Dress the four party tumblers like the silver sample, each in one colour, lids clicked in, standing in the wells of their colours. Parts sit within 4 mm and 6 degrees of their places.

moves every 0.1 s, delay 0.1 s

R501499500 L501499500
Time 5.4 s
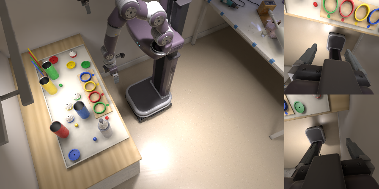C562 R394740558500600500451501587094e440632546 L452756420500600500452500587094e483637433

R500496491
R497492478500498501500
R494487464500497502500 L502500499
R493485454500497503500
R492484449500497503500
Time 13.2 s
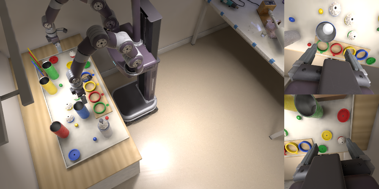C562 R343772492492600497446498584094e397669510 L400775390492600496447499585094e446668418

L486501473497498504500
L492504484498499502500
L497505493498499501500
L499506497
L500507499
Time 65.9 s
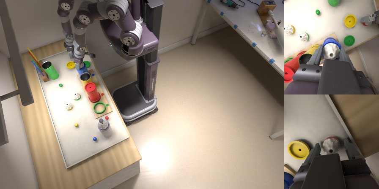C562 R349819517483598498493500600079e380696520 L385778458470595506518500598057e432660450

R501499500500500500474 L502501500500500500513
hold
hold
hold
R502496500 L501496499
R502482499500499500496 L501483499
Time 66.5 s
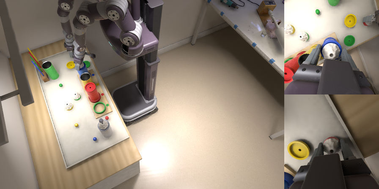C562 R349819517483598498493501600056e380696520 L385778458470595506518500598070e432660450

R502466496 L502469498
R502454489500497500500 L507461492500497500500
R504449481500494500500 L512461484500494499500
R504449472500491500500 L519467471501490499500
R505453464500489500500 L525474460501486498500
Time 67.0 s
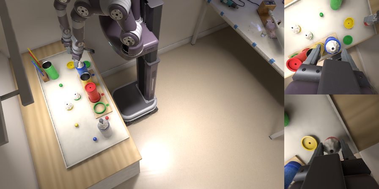C562 R350802514482598497489500599056e381679518 L387764455470595504514500599070e434646448

R507458458500487499500 L529483454501482497500
R510463454500485499500 L530491453501480497500
R512467451500484499500 L530498454501480497500
R514471450500484500500 L530502456500480497469
R517475449500484500500 L529505457500480498500
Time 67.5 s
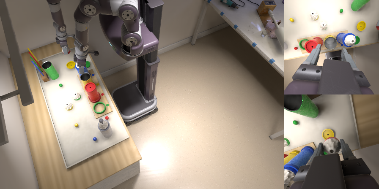C562 R353781492483598494466500594056e382658503 L400756433473596499484497599070e444637436

R519477448499484500500 L528507459500479498500
R522480448499484499500 L527508460501479498500
R524483449500483499500 L526509462501480498500
R525487453500484500500 L523509465500482498500
R525489458499486500500 L521509470500483498500
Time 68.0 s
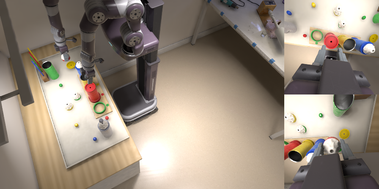C562 R362770466486598490441499580056e387647485 L414759412478597493450495586039e450639426

R523491464499488500500 L519509474500485499500
R521494472499490500500 L515507479500487499500
R518496478500492500500 L513506483500490499500
R517497480500493499500 L512506485500491499500
R518497478500492499500 L512507483500490499500
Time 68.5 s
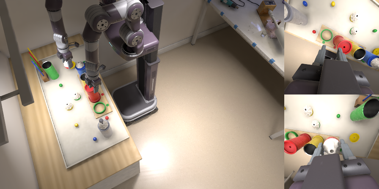C562 R372765448487598487426499567056e395643473 L422763399483598489430495572039e452642418

R526496470499489499500 L516510476501486499500
R535496462499486499500 L521514468501482499500
R541497458500485499500 L525518464501480499500
R544500459500485499500 L526520463501480499500
R546503460499485500500 L525524463501481499500
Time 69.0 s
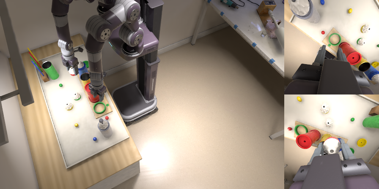C562 R387764431491598485414499551056e405643464 L431770385487598487414495550039e454647408

R546505463499485500500 L523527465501482499500
R541509470500487499500 L518526474500487499500
R533512477500490499500 L511522485500492499500
R521512487499494500500 L505516494499496500500
R511510495499497500500 L502511500
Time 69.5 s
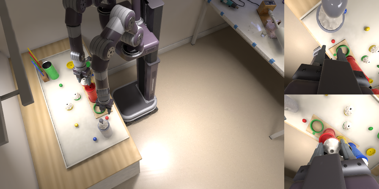C562 R408768413495599484404499529056e419649454 L441783369492599488404495526039e456659393

R504508500 L501505502
R501508501 L500501502
R500505501
R500502501
R501500501
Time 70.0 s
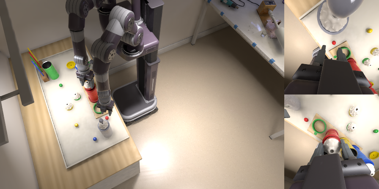C562 R410773412495598483404500527056e421654452 L442787368492599486403495525039e457663393

hold
hold
hold
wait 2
R500500503 L499499502
hold
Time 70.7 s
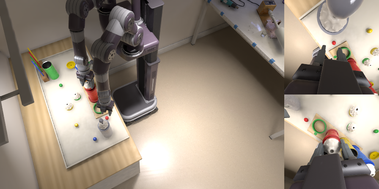C562 R411773412495598483404500527056e421654452 L441787368492599486403495525039e457663393

hold
hold
R502503503
R504507504
R503510504
R501509502
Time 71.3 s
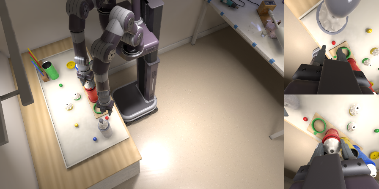C562 R411775413495599483404500527056e421655451 L441787369492599486403495525039e456663393

R500508501 L500499502
R500507501
hold
hold
hold
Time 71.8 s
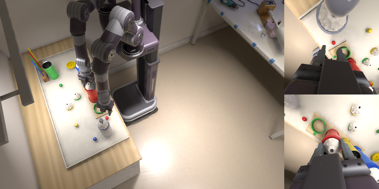C562 R411779412495598483404500527057e421658450 L441787369492599486403495525039e456663394

R501501503501500500514
hold
hold
hold
R500491502 L499504502502496500500
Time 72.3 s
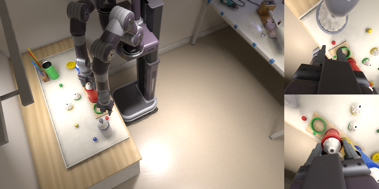C562 R411779413495598483404500527070e421659450 L441787369492599486403495525039e456663394

R499477502 L497512505504489499500
R494464504499501500500 L494519506506484499500
R487458508500504500500 L493522507506483499500
R477459514500507500500 L493524507506483498500
R467463520500509500500 L494526507505482498500
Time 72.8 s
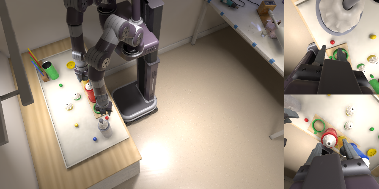C562 R408764415494598483405500530070e420648455 L438795371496600494400496502039e450669387

R459469524500511500500 L495528506504484498500
R455475526500513500500 L495527504503488498500
R453481527500514500500 L497523503502492499500
R452485529500515500500 L498517501
R451487530500515501500 L500509501
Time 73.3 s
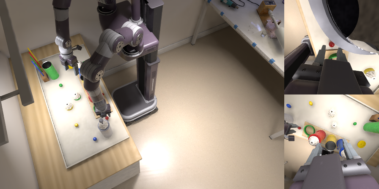C562 R386751426491598484413501550070e410636467 L436810373500600500402500479039e441682380

R450489530500515501500
R450492530500515501461
R449494530500514501500 L500499501500500500500
R449496530500514501500
R449497530500514501500
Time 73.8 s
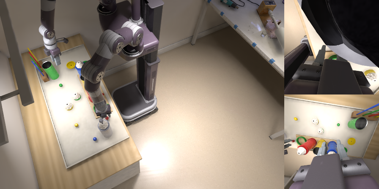C562 R360747441487598486429501570031e397634478 L436811373500600500402500479039e442685380

R450499530501513501500
R450500531501512501500
R450502531500512501500
R449503530500512501500
R449505530500512501500
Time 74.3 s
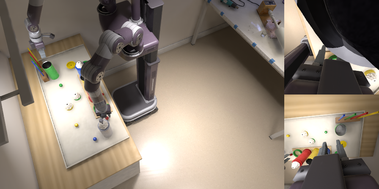C562 R334747455484598489446501584031e385639487 L436811373500600500402500479039e442685380

R450506530500511502500 L501499501
R451508530500510502500
R451510529500509501500
R455513527500509501500
R461516524500507502500
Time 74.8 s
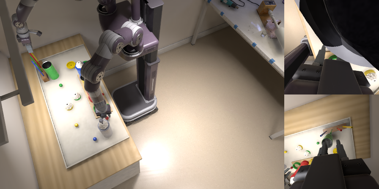C562 R308751469482598492462501593031e372653495 L436811373500600500402500479039e442685380

R471517519500505502500
R483515512500503501500
R493511505
R498509502
R500507501
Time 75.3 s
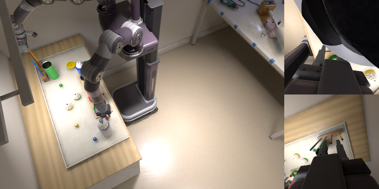C562 R297759475481598493468500595031e366669499 L436811373500600500402500479039e442685380

hold
R501501501
hold
hold
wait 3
R502499500
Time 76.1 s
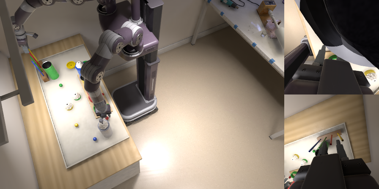C562 R297761475480598493468500595031e365670499 L436811373500600500402500479039e442685380

hold
hold
R502499501
hold
R501500501500500500493
R501506500
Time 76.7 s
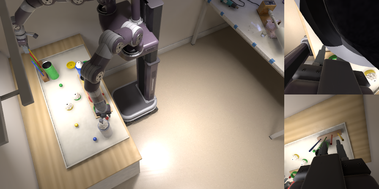C562 R297761475480598493468500595031e365670499 L436811373500600500402500479039e442685380

R501513500
R501520500
R501524500
R502520501
R502513501
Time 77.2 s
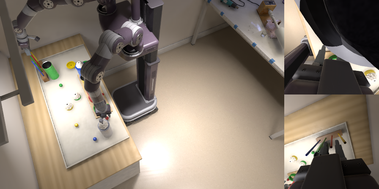C562 R297769475481598494468500595024e365677498 L436811373500600500402500479039e442685380

R501506501 L502499501
hold
hold
hold
R501499501500501500483
hold
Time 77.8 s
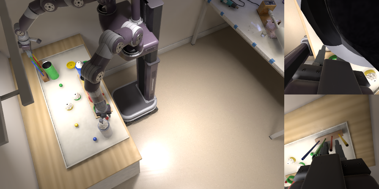C562 R297773475480598493468500595024e364680498 L436811373500600500402500479039e442685380

hold
hold
R501490501
R501475501500500501497
R501465501
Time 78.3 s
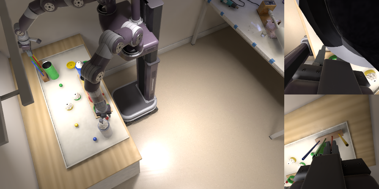C562 R297772475481598493469500595007e364679498 L436811373500600500402500479039e442685380

R502465501
R506470502
R513478504500499500500
R525480507
R540476510
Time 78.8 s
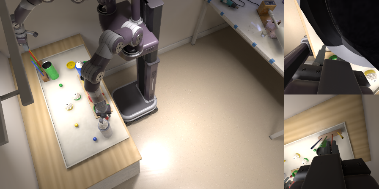C562 R299756475480598493468500595007e367664499 L436811373500600500402500479039e442685380

R550472510500499499500
R554472508500498499500
R554473506500497499500
R553474504501496499500
R553474502501495499500
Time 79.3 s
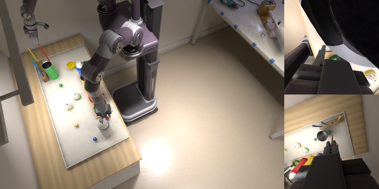C562 R323743479479597492466500594007e380637501 L436811373500600500402500479039e442685380

R553474499500495499500
R553474495500494499500
R552474492500492499500
R552474488500490498500
R551474484500488498500
